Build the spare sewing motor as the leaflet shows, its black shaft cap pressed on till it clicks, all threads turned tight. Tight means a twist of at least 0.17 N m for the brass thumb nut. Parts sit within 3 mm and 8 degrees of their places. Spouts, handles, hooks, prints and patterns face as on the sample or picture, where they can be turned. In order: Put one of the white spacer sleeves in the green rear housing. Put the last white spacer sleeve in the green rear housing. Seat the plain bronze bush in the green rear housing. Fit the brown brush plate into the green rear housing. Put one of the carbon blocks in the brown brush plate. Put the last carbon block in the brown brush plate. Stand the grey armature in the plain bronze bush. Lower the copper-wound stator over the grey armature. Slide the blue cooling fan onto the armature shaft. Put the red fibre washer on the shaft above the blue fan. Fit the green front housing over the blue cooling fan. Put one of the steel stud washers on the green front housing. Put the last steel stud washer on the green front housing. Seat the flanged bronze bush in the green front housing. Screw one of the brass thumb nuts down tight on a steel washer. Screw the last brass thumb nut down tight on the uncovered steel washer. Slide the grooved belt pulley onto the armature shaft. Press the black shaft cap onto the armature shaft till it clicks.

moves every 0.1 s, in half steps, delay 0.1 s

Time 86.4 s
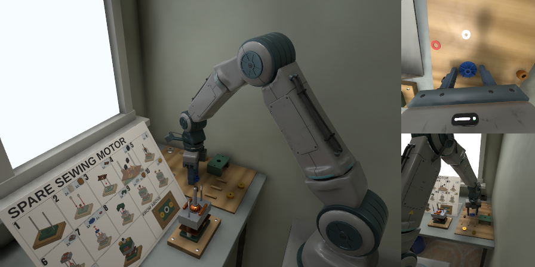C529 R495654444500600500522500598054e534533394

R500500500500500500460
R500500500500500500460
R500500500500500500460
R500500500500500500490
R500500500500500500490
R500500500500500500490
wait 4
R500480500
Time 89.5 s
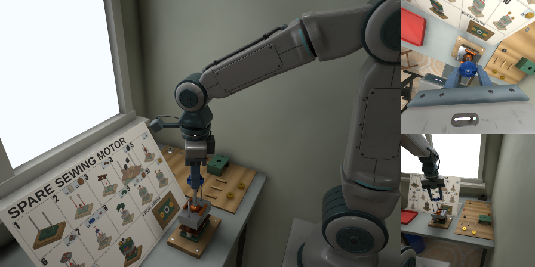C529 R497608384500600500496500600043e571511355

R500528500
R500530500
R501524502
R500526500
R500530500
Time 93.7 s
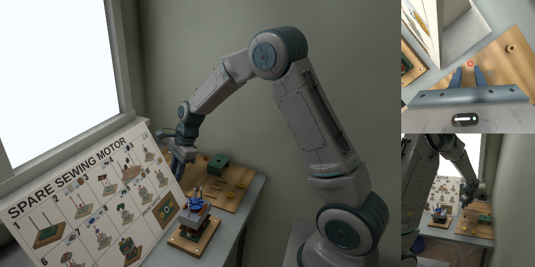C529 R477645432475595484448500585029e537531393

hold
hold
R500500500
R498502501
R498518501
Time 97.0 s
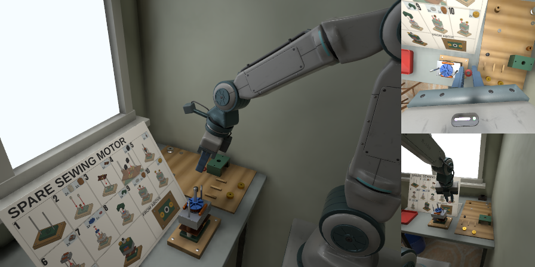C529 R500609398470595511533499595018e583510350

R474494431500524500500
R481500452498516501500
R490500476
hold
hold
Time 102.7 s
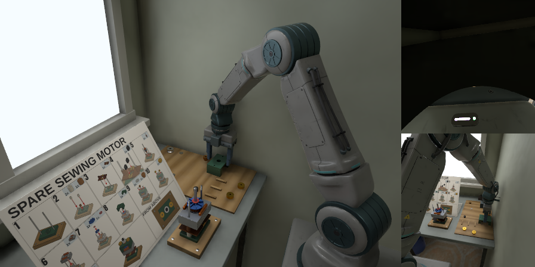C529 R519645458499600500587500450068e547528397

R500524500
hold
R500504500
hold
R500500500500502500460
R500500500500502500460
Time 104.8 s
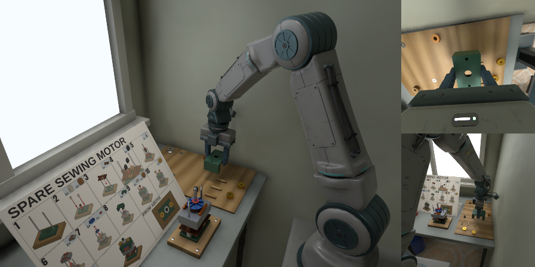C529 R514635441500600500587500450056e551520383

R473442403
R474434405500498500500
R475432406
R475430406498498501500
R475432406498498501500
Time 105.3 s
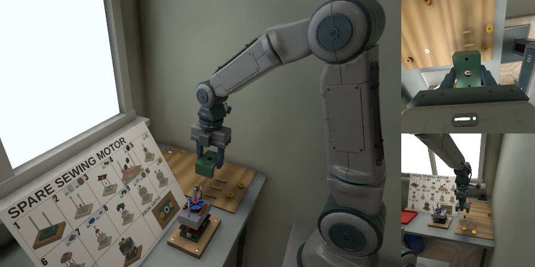C529 R507618417500600500588500452056e562513365

R474436405
R471442403500498500500
R471456399
R472470401497498499500
R478486418497498499500
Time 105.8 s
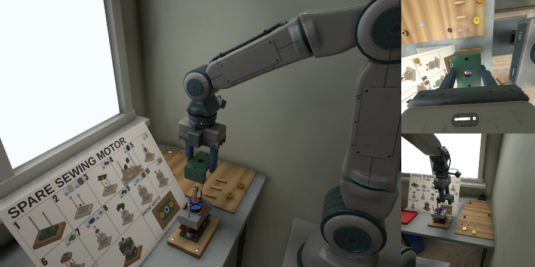C529 R500606392500600500588500453056e572511356

R482494444
R492500471
hold
hold
hold
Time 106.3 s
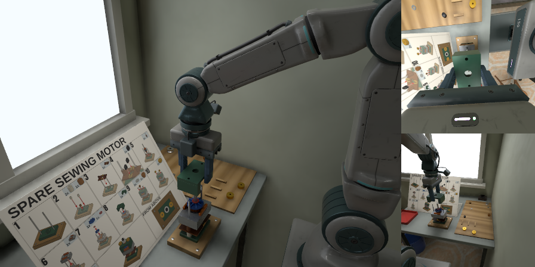C529 R497605384500600499589500454056e572510354

hold
R500518500
R500536500
R500540500
R500530500
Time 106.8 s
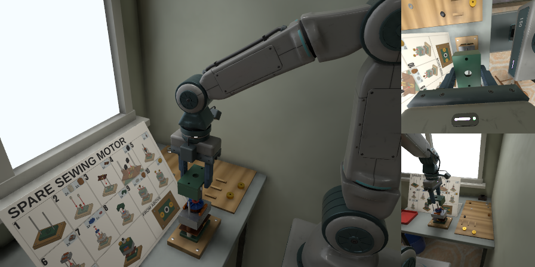C529 R497611384500600499589500454056e570511355

R502522499
R500516500
R500508500
hold
hold
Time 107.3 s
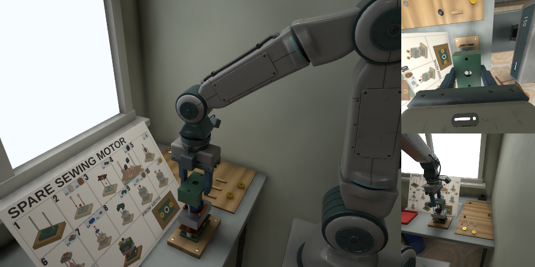C529 R497615384500600499589500454056e568511356

R500516500
R500534500
R500550500
R500552500
R502542499
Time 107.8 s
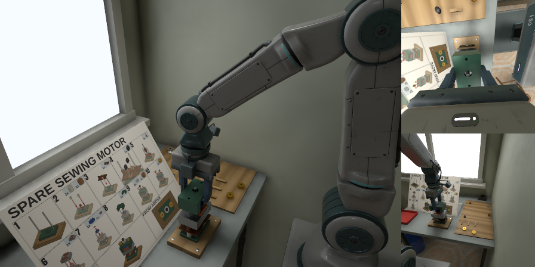C529 R497623384500600499589500454056e563512358

R500526500
hold
R500502500
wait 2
R500502500500500500510
R500502500500500500506
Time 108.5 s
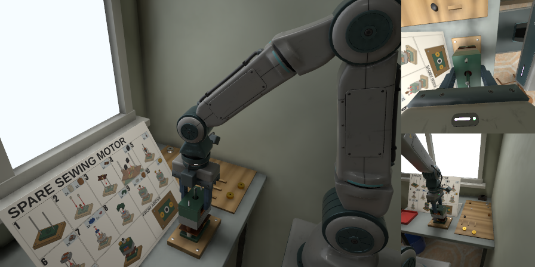C529 R497627384500600499589500454056e561512359

hold
hold
hold
hold
R500480500
R500456500
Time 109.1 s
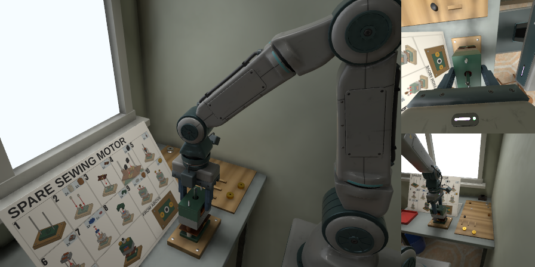C529 R497627384500600499589500454062e561512359

R500426500
R505410507500496500500
R520426531500480500500
R534462559500462500464
R521508583500454500500
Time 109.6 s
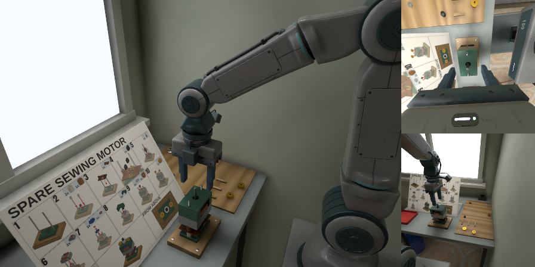C529 R500609388499600500592501462062e572510355

R499540592500456500500
R480558594501460497500
R473560593502462499500
R469560590500462500500
R467562590500464500500
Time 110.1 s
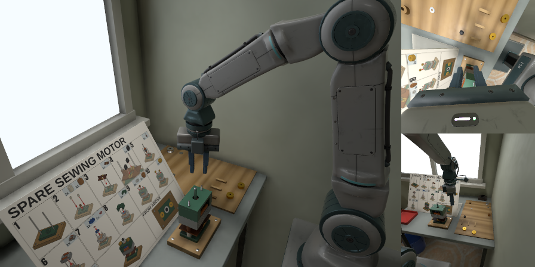C529 R498620411500600500600500498026e555515368

R462560588500466500500
R457558586503470501500e439544575
R451556582503472501500
R446556582501474502500
R445556579501474502500
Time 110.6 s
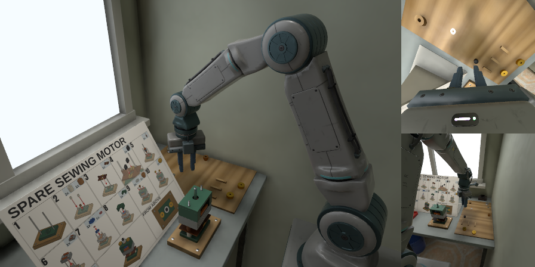C529 R487636433500600500597500526026e539527387

R449552574501476502500
R457540558501482502500
R470528541501488502500
R485514520
R494504507502498499500
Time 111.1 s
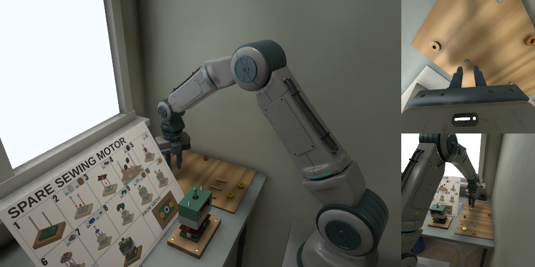C529 R477646448499600499591501542026e530539398

hold
hold
R500518500
R500534500
R500540500
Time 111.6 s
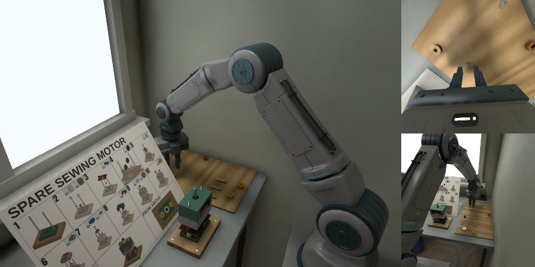C529 R476649448500600500591500542026e529540399

R500530500
R502516499
hold
R500502500500500500474
hold
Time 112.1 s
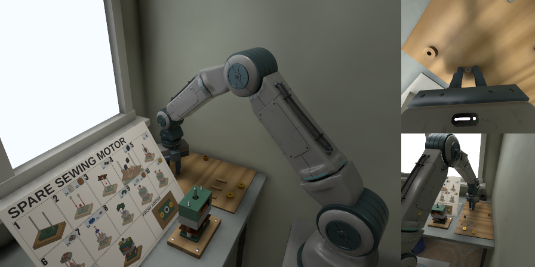C529 R476654448500600500591500542026e528542400

hold
hold
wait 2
R500480500
R501456497500498500500
R505428487500494500500
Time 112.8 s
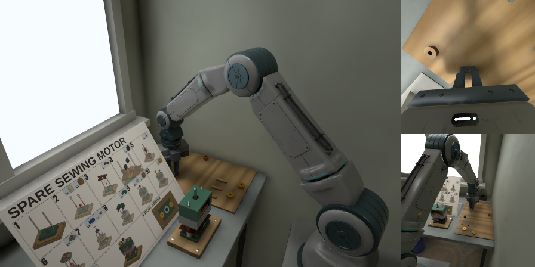C529 R476651449500600500591500542014e529540399

R514414472500490500500
R526416445500482500500
R536426421500474500500
R540436406499470498500
R542438406499470498500
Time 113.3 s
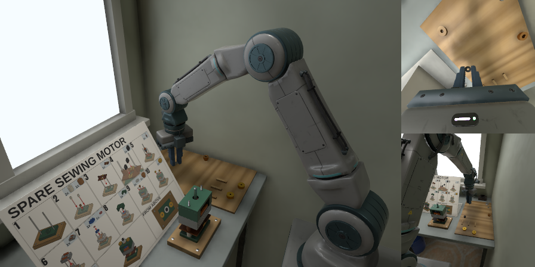C529 R481633438499600500585500553014e538528389

R542440406499470498500
R542440406498468501500
R541442404498468501500
R543444403499468498500
R544456400499468498500
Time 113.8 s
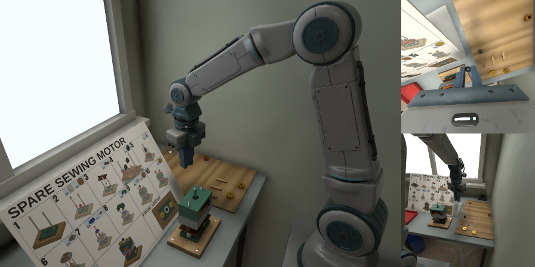C529 R493616411499600500565500576014e559514367

R544468405499468498500
R534482422499474498500
R524492446500482500500
R512500473498490501500
hold
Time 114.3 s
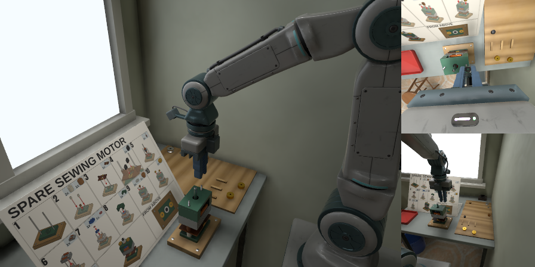C529 R501610392500600501547500588014e571511356

hold
R498500501
hold
hold
R500514500
R502530499
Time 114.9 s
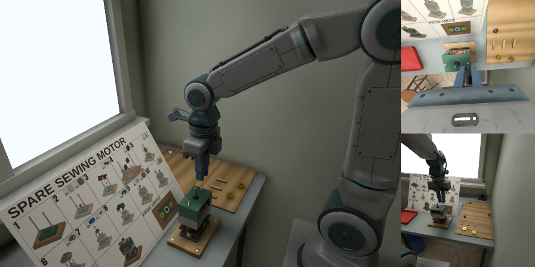C529 R501611392499600500546500589014e571511356

R502534499
R502528499
R500520500
R500516500
hold
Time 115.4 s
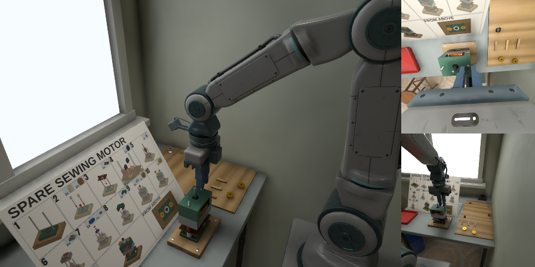C529 R502618391499600500546500589014e568511358

hold
hold
R500506500
R500512500
R500516500
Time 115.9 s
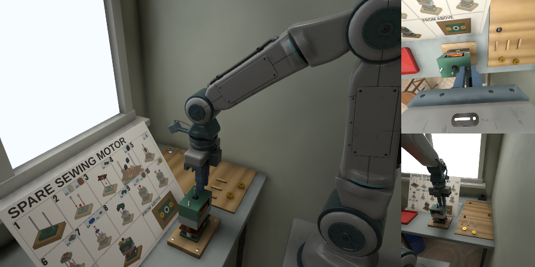C529 R502620391499600500546500589014e567511359

R500514500
hold
hold
hold
R500500500500500500510
R500500500500500500508
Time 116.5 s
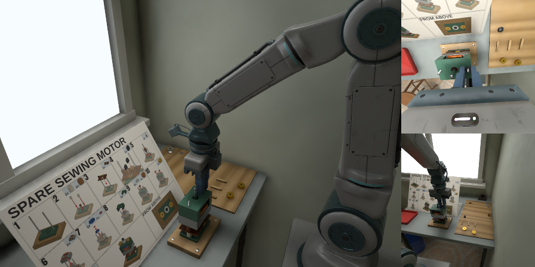C529 R502621391499600500546500589014e567511359

hold
hold
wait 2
R500480500
R499460503
R496440517501506502500
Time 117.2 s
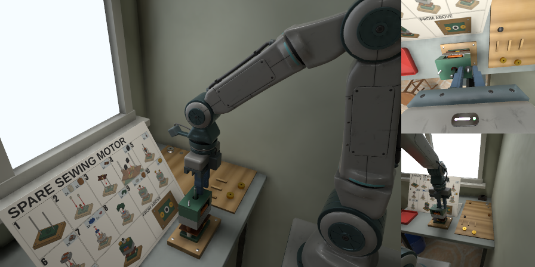C529 R502620391500600500546500589022e567511359

R492440536503512503504
R485472565505520507500
R479516588506528508500
R476542604507532510500
R476544604508532509500
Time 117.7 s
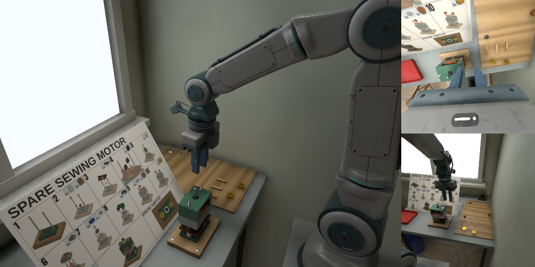C529 R498613406495600504560500580026e565512363

R476542604509534511500
R476542604511534510500
R476544606510534509500
R478542605512532508500
R476542606512532508500
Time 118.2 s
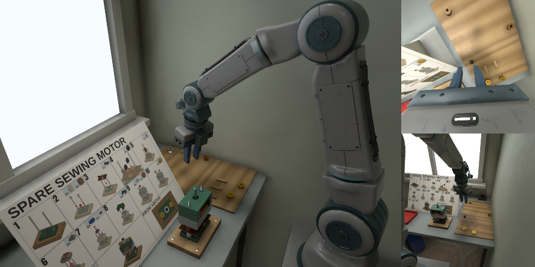C529 R492624433490598514581500559026e552518377

R476542604512532508500
R476542604514534507500
R478542605514534507500
R478542605513532505500
R480542605515532504500
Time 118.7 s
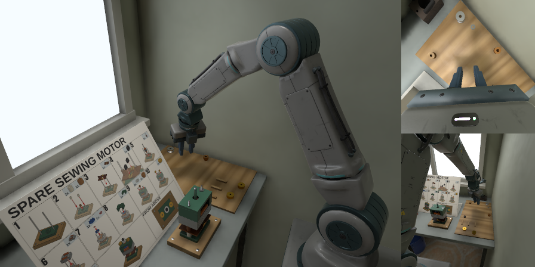C529 R487635460490596527594500533026e538529390

R479540603514532503500
R479538596514532503500
R482532584512526502500
R487526565510520502500
R494512535
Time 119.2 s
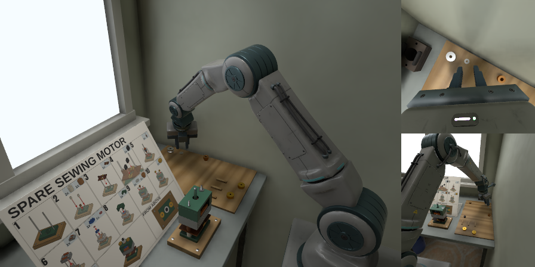C529 R482645484497592539600500508026e524544399

R497504512503504501500
hold
R499500498
hold
hold
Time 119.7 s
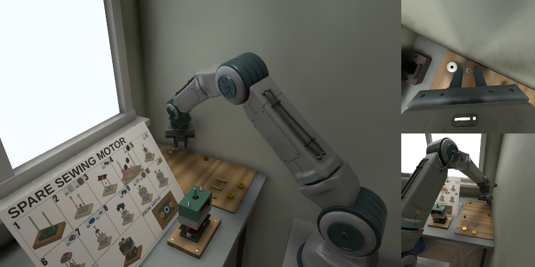C529 R482646487498592540600500504026e523545400

R501518502
R501534502
R501540502
R500530500
R500516500
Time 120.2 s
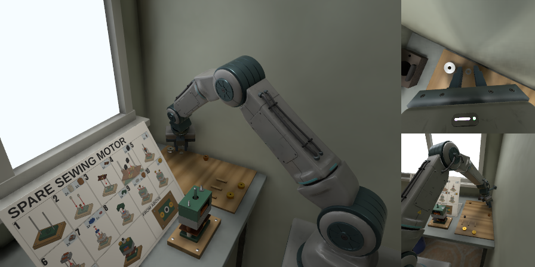C529 R482652487498592540600500504026e522549401

hold
hold
R500502500500500500474
hold
hold
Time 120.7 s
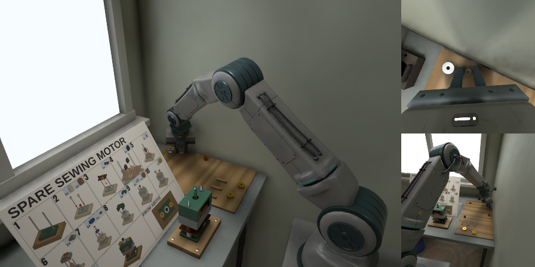C529 R482652487498591541600500505000e521549402

hold
hold
hold
R501502502500500500526
hold
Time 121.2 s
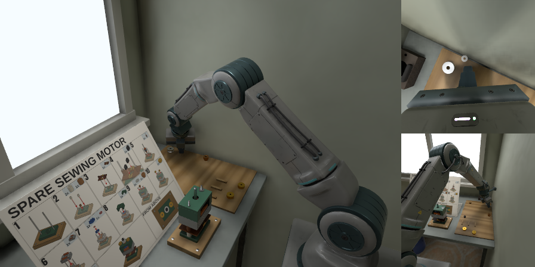C529 R482653487498591540600500505012e521549401

hold
hold
R498496501
R498482501e511490500
R500468500500504500500
R502460499500512500500
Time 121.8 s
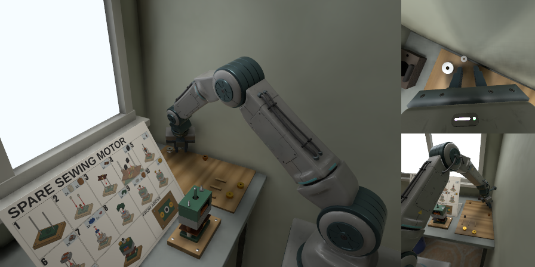C529 R482651487498591540600500504026e522548402

R499470498500518500500
R500484500500518500500
R503496501500514500500
hold
hold
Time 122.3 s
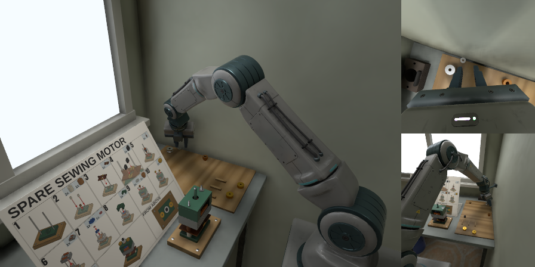C529 R482646487503592540600500491026e521547399

hold
R497500497497490499500
R492500491494480501500
R488500488489472500500
R485500487487466501500
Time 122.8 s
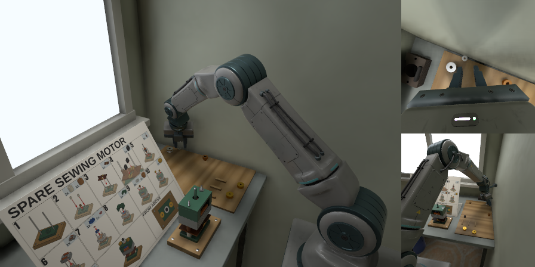C529 R481646486499593537600500503026e524546401

R485500485487464499500
R487500484488464498500
R486500482488464497500
R487500484488464497500
R487500486488464497500
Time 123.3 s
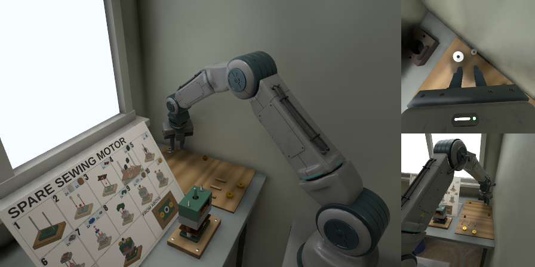C529 R477646482491596525594500534026e531545407

R487500486488466497500
R488500488489466494500
R489502490489464494540
R491504493489464494540
R494504496490464491540
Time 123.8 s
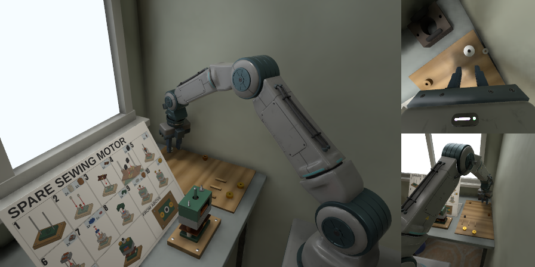C529 R474646479489599511578501562062e534549413

R493506499490464491528
R494506501490466491500
R496508506492466491500
R496506506493466490500
R496506506494470492500
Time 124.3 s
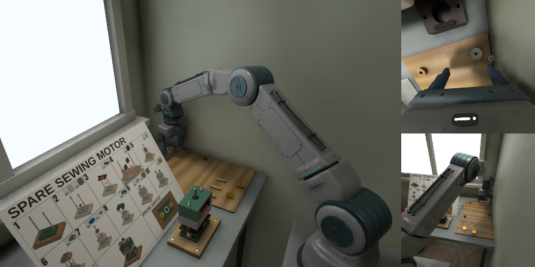C529 R473647479496600501556501583090e532558419

R498506505495478493500
R499504503498488496500
R498500501
hold
R500500500500500500500
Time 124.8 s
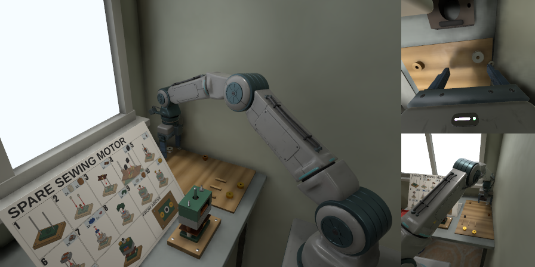C529 R472648480499600499546501589090e531561420

R500502500
R502510504
R503518507
R505522507
R504518505
R503514503
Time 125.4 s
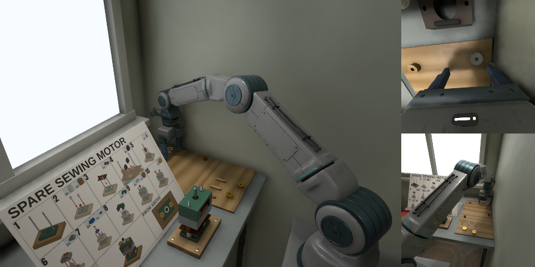C529 R473652481499600499546502589090e530563421

R501512502
R499508494
R498504486
R498504479
R498504475
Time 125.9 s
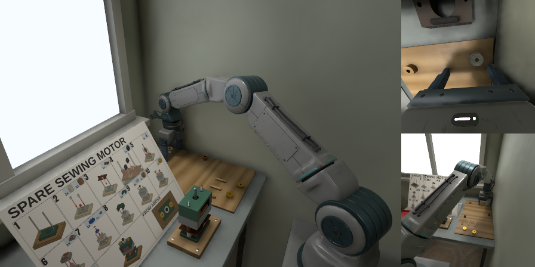C529 R473653480499600500546501589090e530562420

R497502468
R497502464
R497502462
R497502462
R499500461
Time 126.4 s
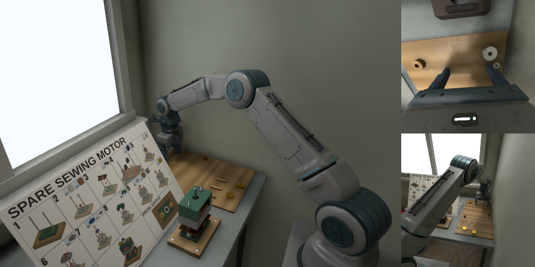C529 R472654472499600499546501589090e530556417

R497500462
R497500464
R497500468
R498500481
hold
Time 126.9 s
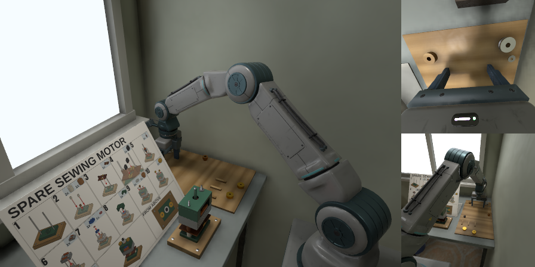C529 R472654463499600499546501589090e530552413

hold
R501488506
R503478516
R505482537
R507494551
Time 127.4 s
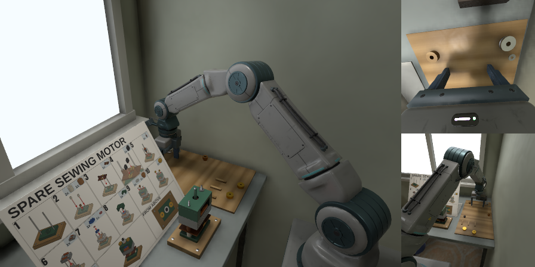C529 R472651465499600499546501589090e531552414

R508502560
R509502555
R508506543
R504512524
R502516510
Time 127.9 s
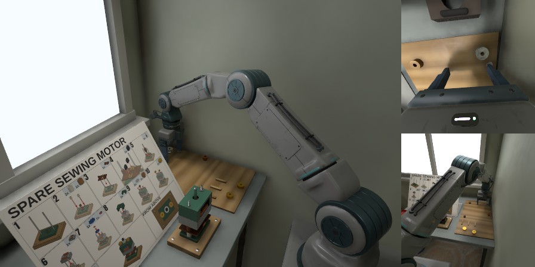C529 R474652478499600499546502589090e531560420

R501512502
R499508494
R495504485
R495504478
R494504476e504492498
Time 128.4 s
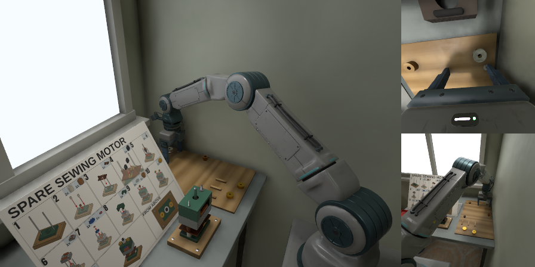C529 R474653477499600500546501589090e531559419

R495504478
R496504480
R495504478
R494504476
R495504478
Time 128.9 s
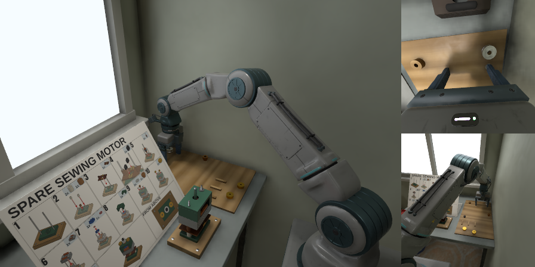C529 R473653472499600500546501589090e531556417

R495504478
R495504478
R494504481
R496504486
hold
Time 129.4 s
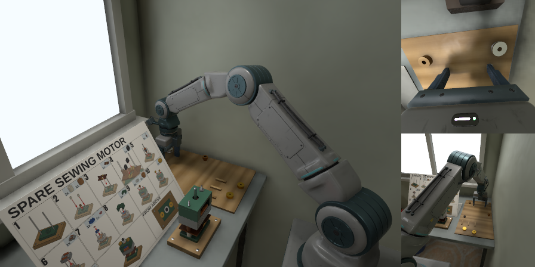C529 R472653468499600500546500589090e531554415

hold
hold
R499488498
R502474504498500501460
R513466529498500501460
